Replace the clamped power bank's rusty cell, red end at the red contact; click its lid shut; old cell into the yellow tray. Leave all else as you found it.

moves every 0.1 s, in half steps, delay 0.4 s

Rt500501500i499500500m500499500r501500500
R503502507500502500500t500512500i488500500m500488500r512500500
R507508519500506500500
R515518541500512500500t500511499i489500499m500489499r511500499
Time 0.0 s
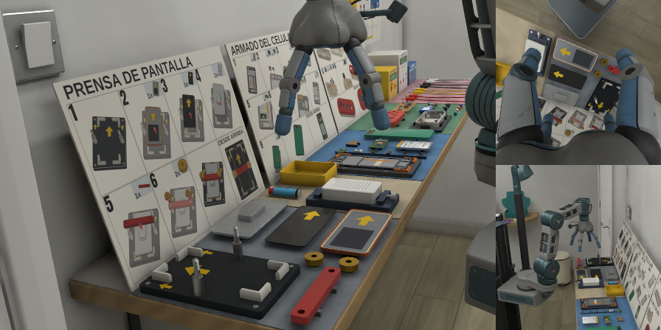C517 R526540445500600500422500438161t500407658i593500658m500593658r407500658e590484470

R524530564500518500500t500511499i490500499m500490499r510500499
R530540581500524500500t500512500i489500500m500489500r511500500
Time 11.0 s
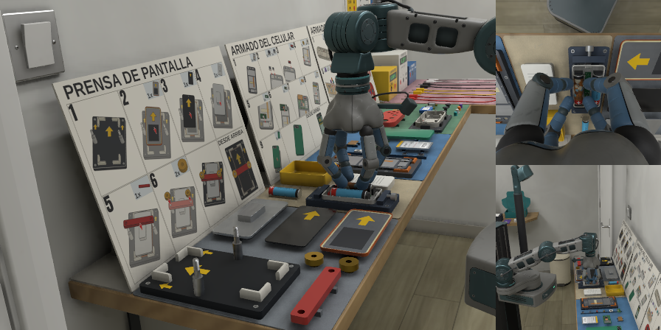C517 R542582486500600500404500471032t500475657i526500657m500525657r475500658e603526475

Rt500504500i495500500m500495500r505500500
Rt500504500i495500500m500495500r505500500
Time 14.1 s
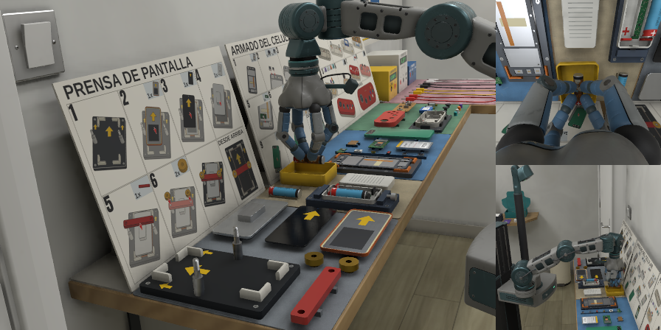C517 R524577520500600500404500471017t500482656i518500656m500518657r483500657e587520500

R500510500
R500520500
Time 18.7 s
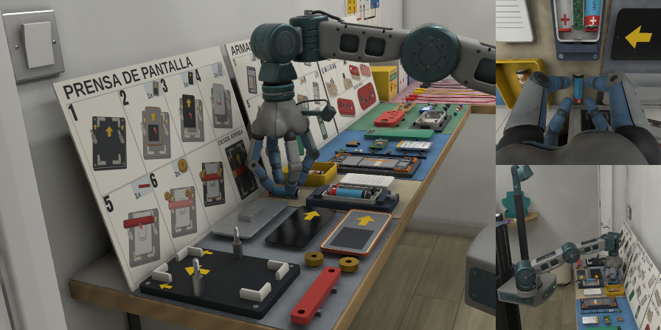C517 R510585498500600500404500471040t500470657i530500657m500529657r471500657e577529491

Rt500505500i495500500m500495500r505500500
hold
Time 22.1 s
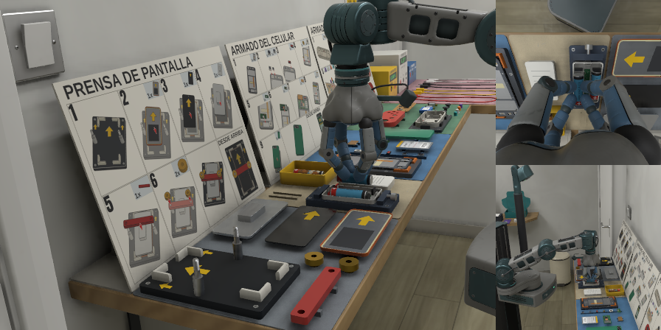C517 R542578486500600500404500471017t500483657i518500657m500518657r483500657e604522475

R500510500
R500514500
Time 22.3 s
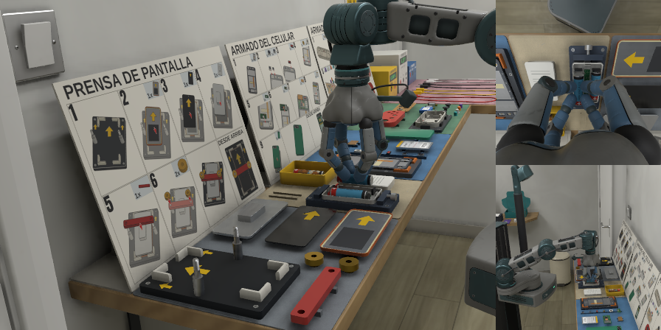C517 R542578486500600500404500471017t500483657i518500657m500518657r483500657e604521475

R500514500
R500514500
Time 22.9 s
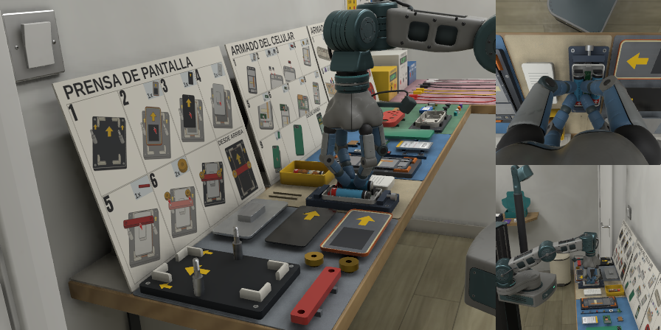C517 R542581486500600500404500470017t500483657i518500657m500518657r483500657e603525475

Rt500518490i473500484m500473484r527500483
Rt500508495i486500492m500486492r514500492
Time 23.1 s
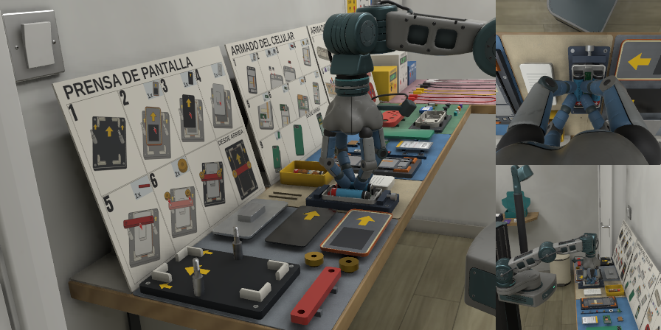C517 R542582486500600500404500471017t500483657i518500657m500518657r483500657e603526475

Rt500497500i501500499m500501499r499500499
Rt500493501i506500501m500506501r493500501
Rt500492501i507500501m500507501r492500501
Rt500493501i508500501m500508501r492500501
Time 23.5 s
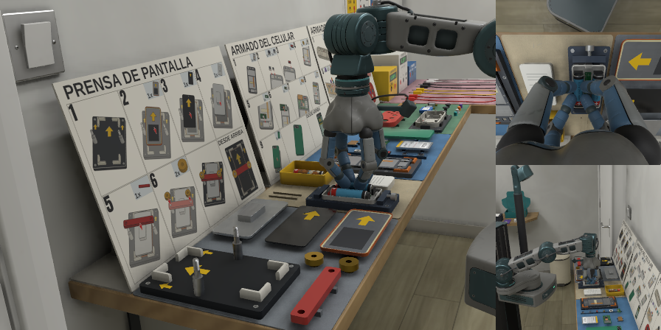C517 R542582486500600500404500471017t500483657i518500657m500518657r483500657e603526475

Rt500498500i504500500m500504500r497500500
Ri501500500m500501500
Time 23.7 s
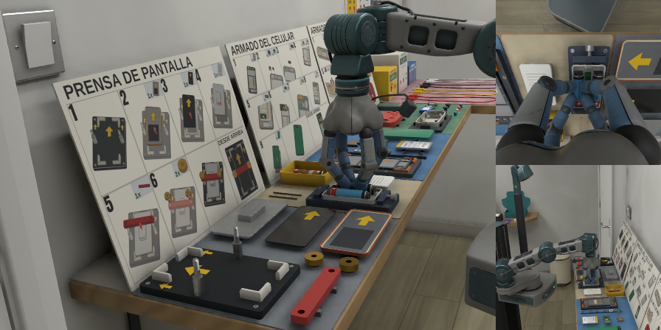C517 R542582486500600500404500471018t500482656i519500656m500519656r482500657e603526475

Rt500501500i499500500m500499500r501500500
Rt500501500
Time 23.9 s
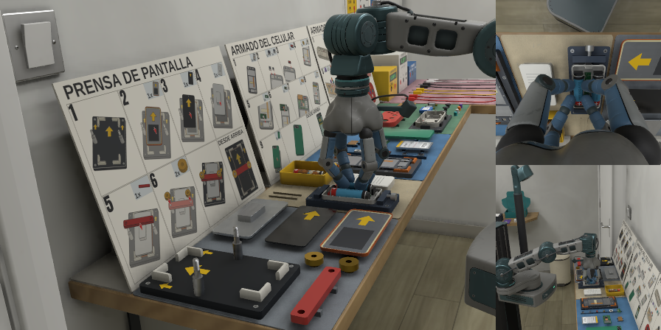C517 R542582486500600500404500471029t500476657i523500657m500523657r477500658e603526475

hold
hold
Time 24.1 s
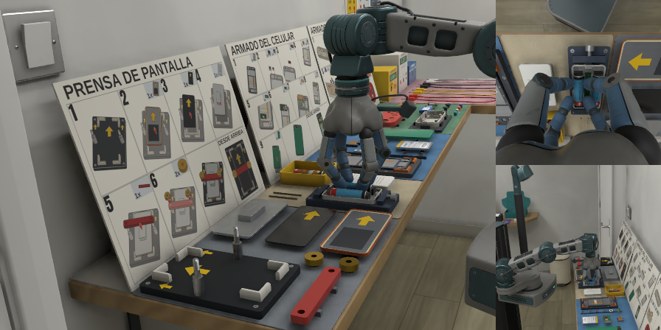C517 R542582486500600500404500471031t500475658i525500657m500525657r475500658e603526475

R500490500
R503478503t500494500i506500500m500506500r494500500
R508472516t500482500i518500500m500518500r482500500
R516474530t500474500i529500500m500529500r471500500
R523482545t500471500i531500500m500531500r469500500
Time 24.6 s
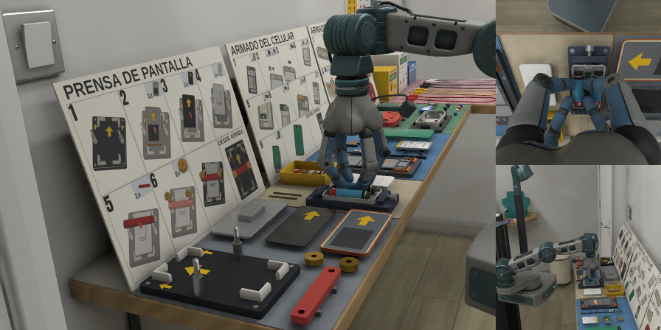C517 R542581486500600500404500471031t500475657i525500657m500525657r475500658e603525475

R529492555t500479500
R531502561
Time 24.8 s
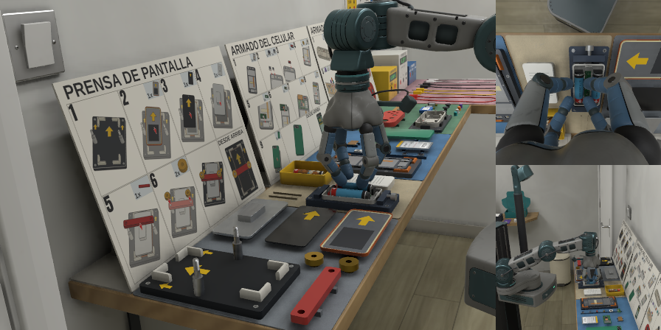C517 R543578488500600500404500471053t500464658i535500658m500535658r465500658e604522476

R530510557
R521514539
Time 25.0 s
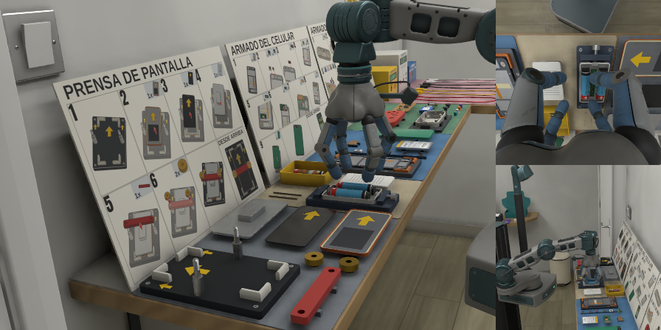C517 R545576492500600500404500471082t500449658i550500658m500550658r450500658e606520478

R510516522r499500500
R503512507
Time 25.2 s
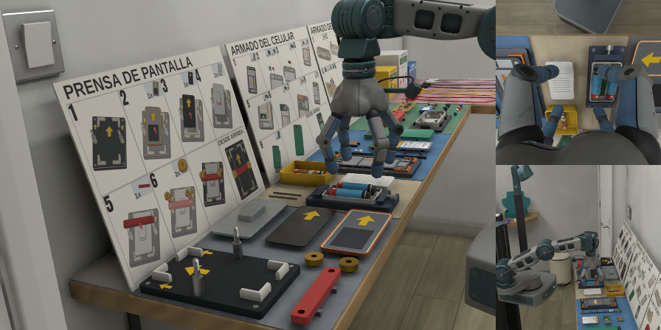C517 R549577500500600500404500471103t500438658i561500658m500561658r440500658e608520481

hold
hold
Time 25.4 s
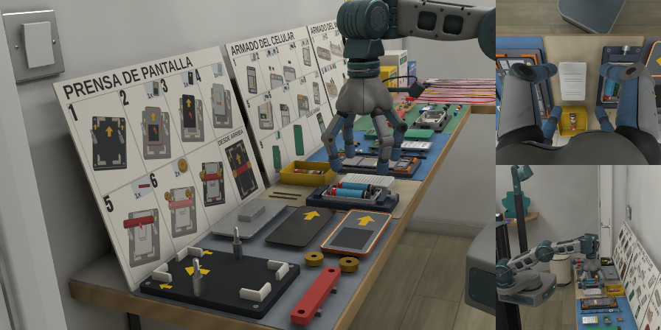C517 R551578503500600500404500471104t500438658i561500657m500561657r439500658e609522483

R500500500
hold
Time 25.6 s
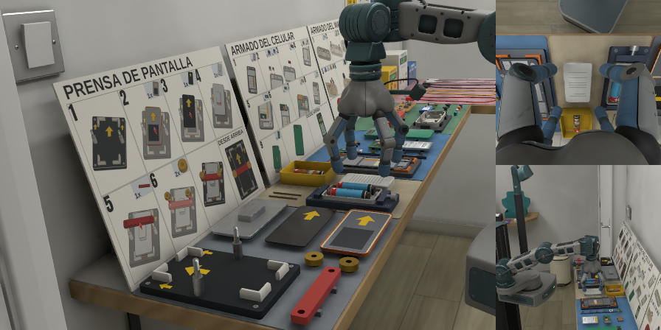C517 R551579504500600500404500471105t500438658i561500657m500561657r439500658e609523483

hold
hold
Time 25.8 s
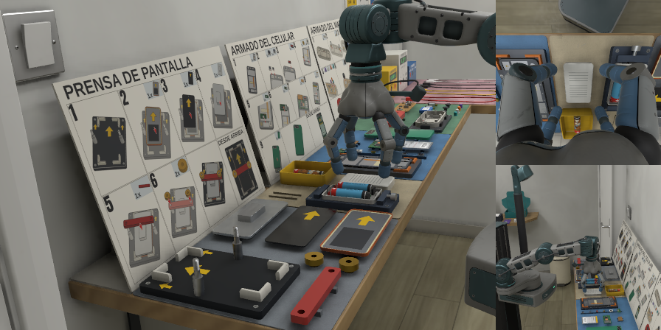C517 R551579504500600500404500471105t500438658i561500657m500561657r439500658e609523483

R498508501
R498520501
R498532501
R500538500
R500532500
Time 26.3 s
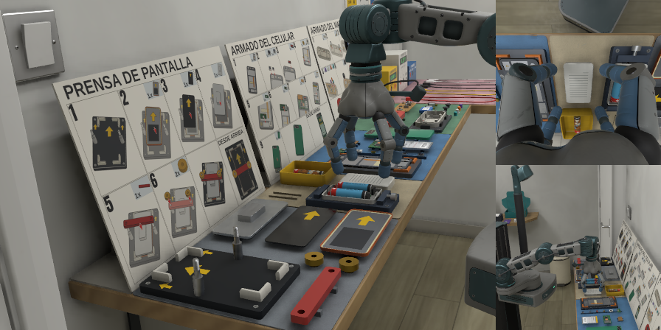C517 R551580504500600500404500471105t500438658i561500657m500561657r439500658e609524483

R500522500
hold
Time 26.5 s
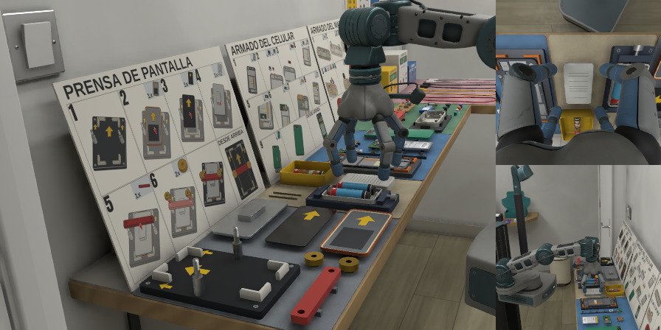C517 R551582504500600500404500471105t500438658i562500657m500561657r439500658e609527483

hold
hold
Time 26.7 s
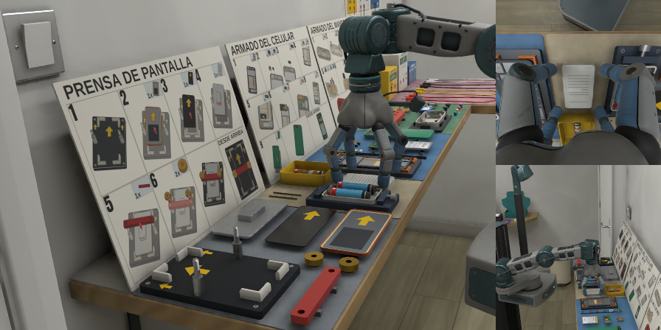C517 R551586504500600500404500471105t500438658i562500657m500561657r439500658e608531483

Rt500511500i488500500m500488500r511500500
hold
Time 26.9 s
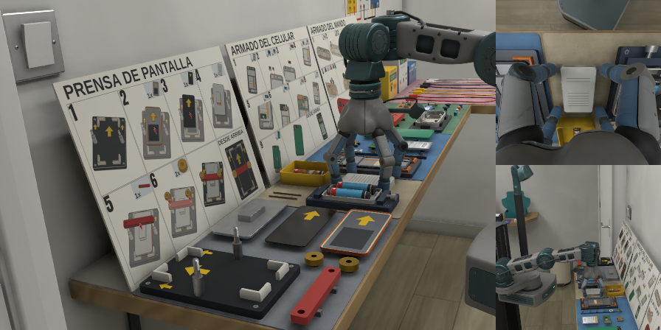C517 R551588504500600500404500471105t500438658i562500657m500561657r439500658e608532483

Rt500511500i488500500m500488500r512500500
Rt500502499i496500499m500496499r505500499
Rt500511498i483500497m500483497r517500497
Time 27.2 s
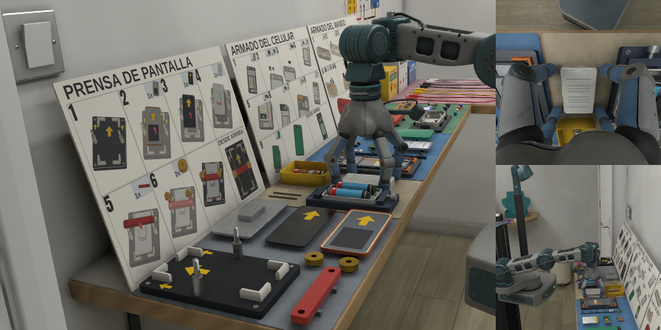C517 R551588504500600500404500471104t500438658i561500657m500561657r439500658e608532483

Rt500519495i471500492m500471492r529500492
Rt500521495i467500491m500467491r533500491
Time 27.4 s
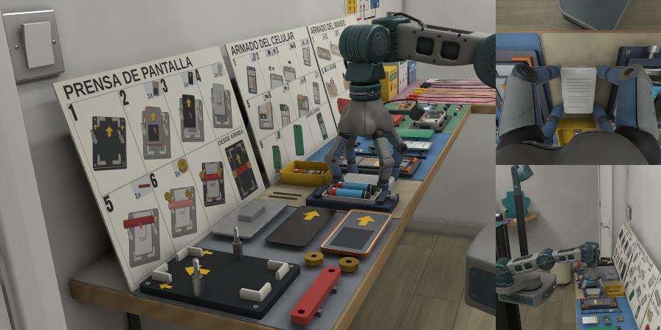C517 R551588504500600500404500471088t500446658i553500658m500553658r446500658e608532483

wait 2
R500490500
R500478500
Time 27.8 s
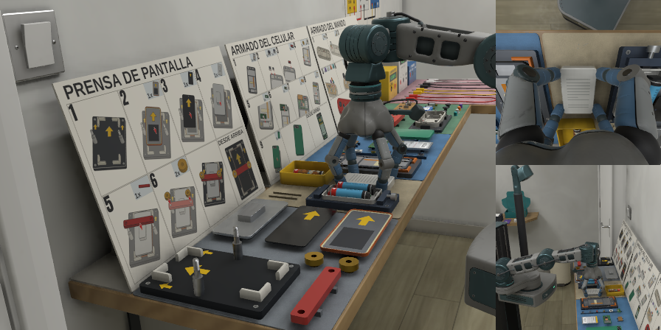C517 R551588504500600500404500471084t500449657i551500657m500551657r448500657e608532483

R499464498
R498454494
R486452475
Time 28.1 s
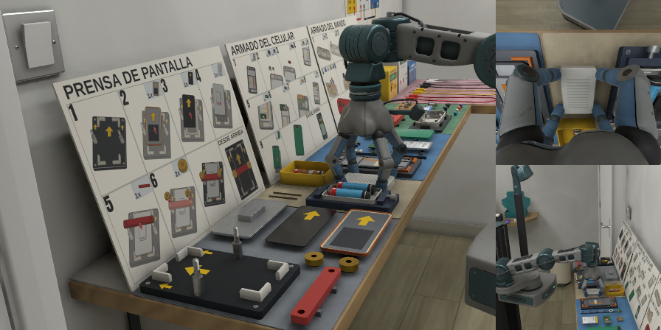C517 R551588504500600500404500471084t500449657i551500657m500551657r448500657e608531483

R476460453
R466474432
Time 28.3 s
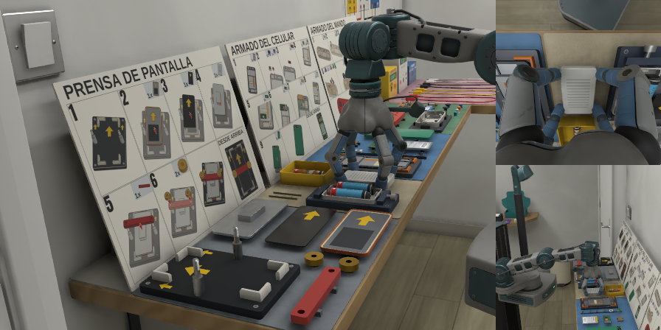C517 R551584504500600500404500471084t500449657i551500657m500551657r448500657e609528483

R462486422
R465500430
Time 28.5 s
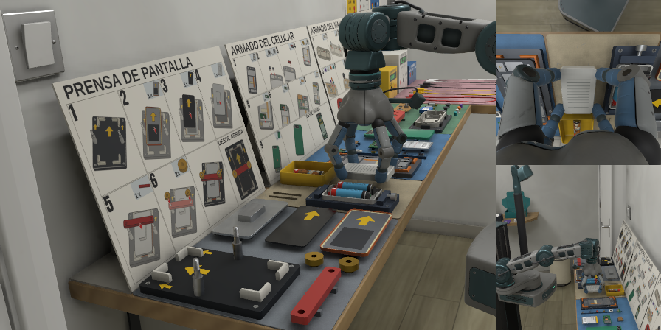C517 R550579502500600500404500471084t500449657i551500657m500551657r448500657e608523483

R473508444
R482514464
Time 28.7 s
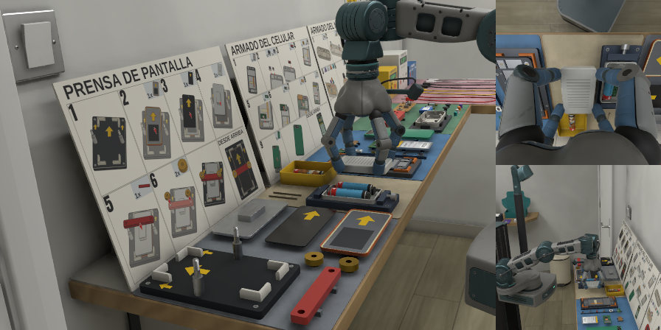C517 R547576497500600500404500471084t500449657i551500657m500551657r448500657e607520480

R490514480
hold
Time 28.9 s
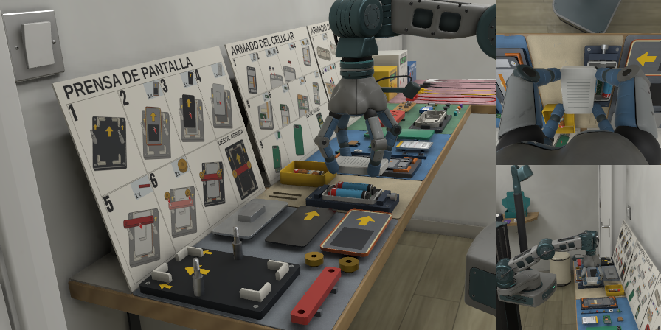C517 R542575487500600500404500471084t500449657i551500657m500551657r448500657e604519476

R499502498
hold
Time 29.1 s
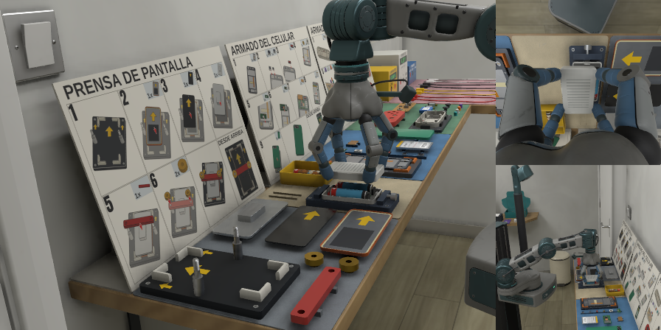C517 R541576484500600500404500471084t500449657i551500657m500551657r448500657e602521474

hold
hold
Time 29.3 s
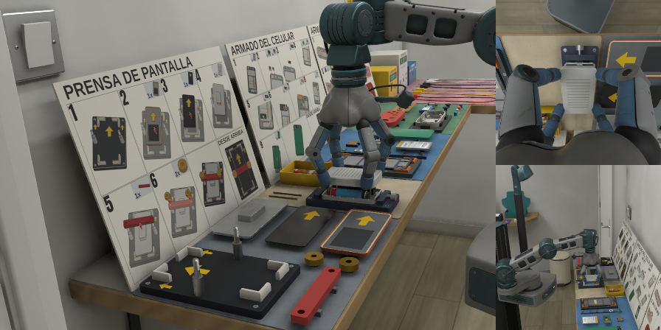C517 R540578482500600500404500471084t500449657i551500657m500551657r448500657e602522474

R500506500
R499514498
R501520497
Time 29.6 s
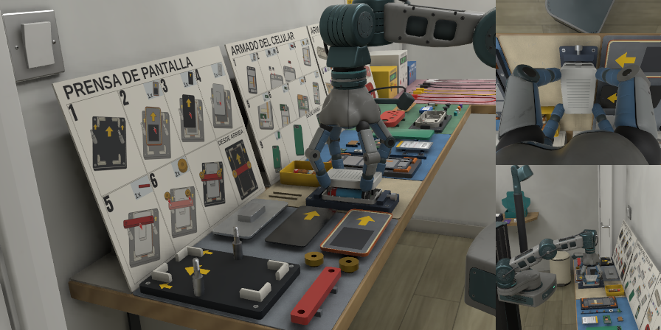C517 R540578482500600500404500471084t500449657i551500657m500551657r448500657e602522474

R502520499
R500518500
R498514501
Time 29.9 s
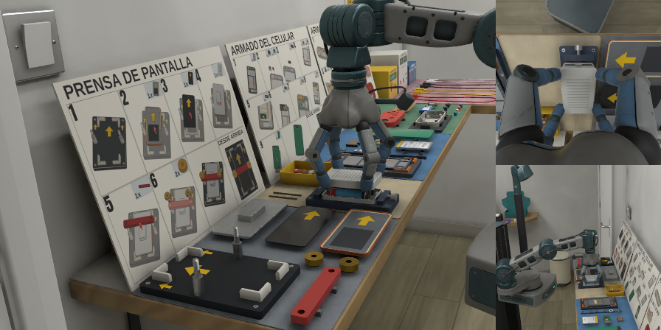C517 R540579482500600500404500471084t500449657i551500657m500551657r448500657e602523474

R500512500
R500514500
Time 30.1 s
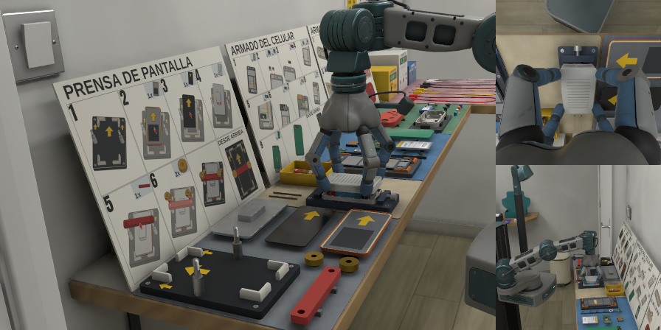C517 R540581482500600500404500471084t500449657i551500657m500551657r448500657e602525473

R500514500
hold
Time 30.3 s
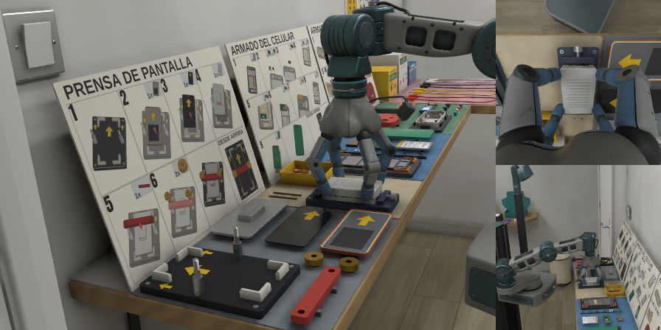C517 R540582482500600500404500471084t500449657i551500657m500551657r448500657e601526473

hold
R499506498e492506507
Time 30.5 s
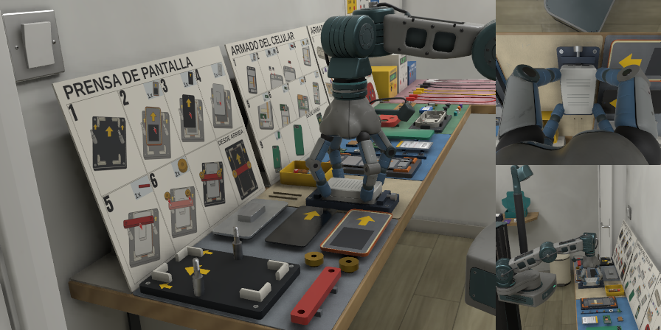C517 R540583482500600500404500471084t500449657i551500657m500551657r448500657e601527473

R499502498t500514497i476500494m500476494r524500494e495498504
R500500500t500505500i492500499m500492499r508500499e497498503
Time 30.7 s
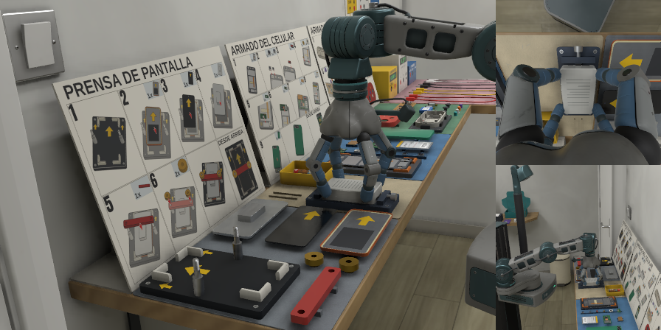C517 R540583482499600500404499471084t500449657i551500657m500551657r448500657e601527473

Rt500499500i501500500m500501500r499500500
Rt500497500i503500500m500503500r497500500
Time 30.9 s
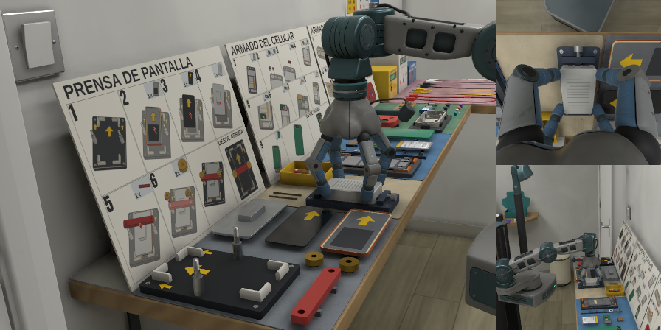C517 R540583482500600500404500471084t500449657i551500657m500551657r448500657e601527474

Rt500495500i504500500m500505500r495500500
Rt500494500i506500500m500506500r495500500
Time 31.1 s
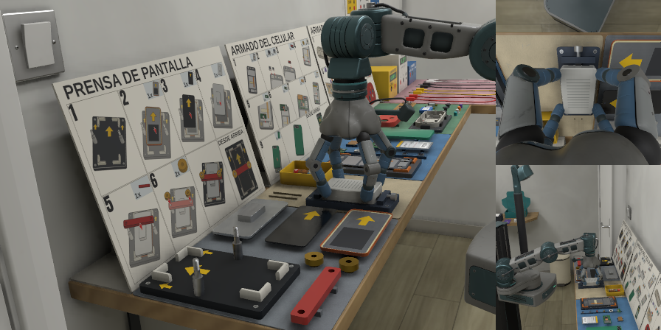C517 R540583482500600500404500471085t500448657i552500657m500552657r448500657e601527474

Rt500495500i506500500m500506500r495500500
Rt500498500i503500500m500502500r498500500
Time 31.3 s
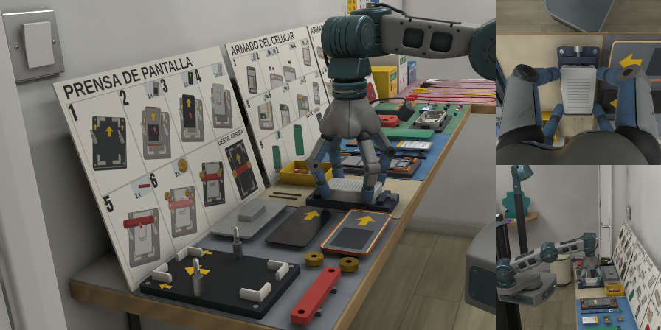C517 R540583482500600500404500471088t500446657i554500657m500553657r446500657e601526474

hold
Rt500501500i499500500
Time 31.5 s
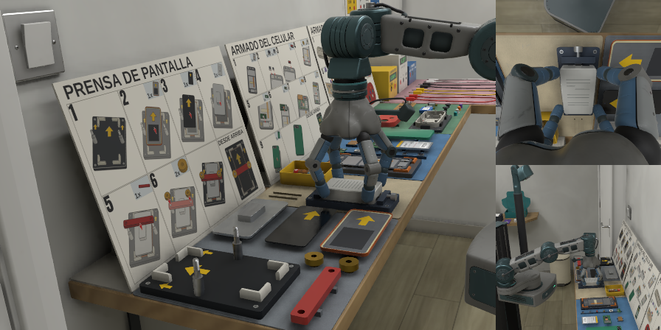C517 R540583482500600500404500471097t500442657i557500657m500557657r443500657e601526474

hold
hold
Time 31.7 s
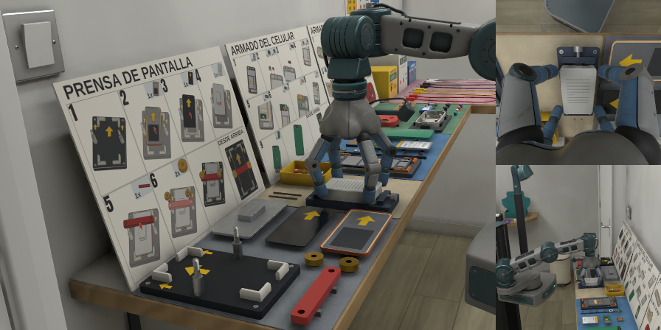C517 R540583482500600500404500471099t500441657i559500657m500559657r441500657e601526474

R500488500
R501474497t500494500i506500500m500506500r494500500
R507452495t500482500i518500500m500518500r482500500
R517436489t500472500i529500500m500529500r471500500
R538430475t500474500i528500500m500528500r472500500
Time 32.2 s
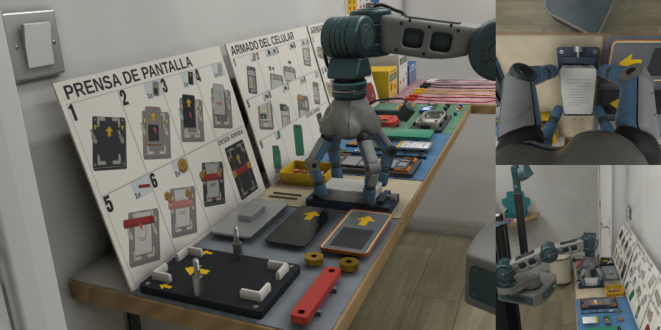C517 R540582482500600500404500471099t500441657i559500657m500559657r441500657e601526475

R559434463t500484500
R569444455t500492500i509500499m500509499r491500499
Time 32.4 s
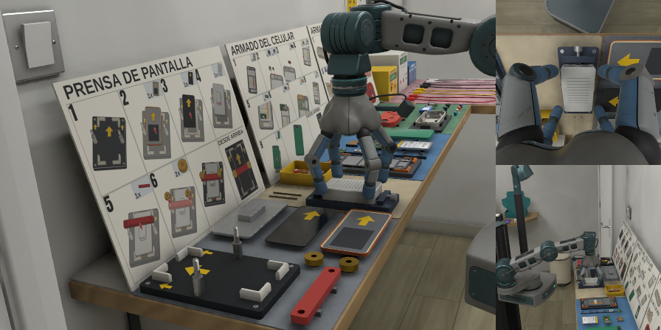C517 R540577481500600500404500471112t500434657i565500657m500565658r435500658e602521474

R548466469m500503500
R519490489r499500500
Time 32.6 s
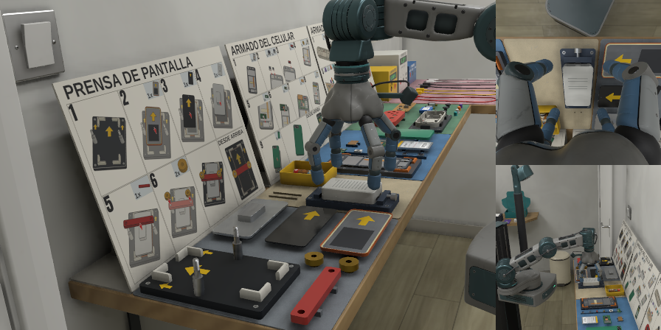C517 R544570479500600500404500471152t500414658i584500658m500585658r415500658e605514472

Ri501500500
hold
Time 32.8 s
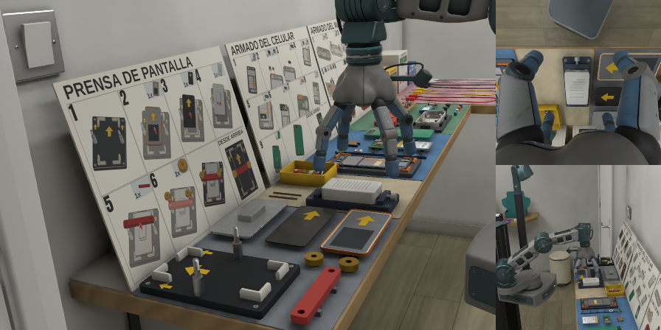C517 R551563474499600501404499471161t500408657i592500657m500592657r408500658e610508468

hold
R500500500
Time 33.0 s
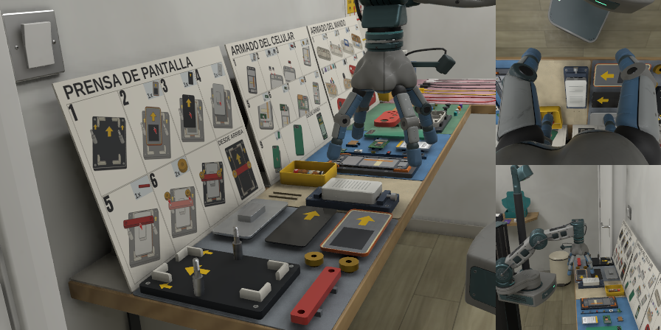C517 R553562473499600500404499471161t500406657i593500657m500594657r407500657e612506468

hold
hold
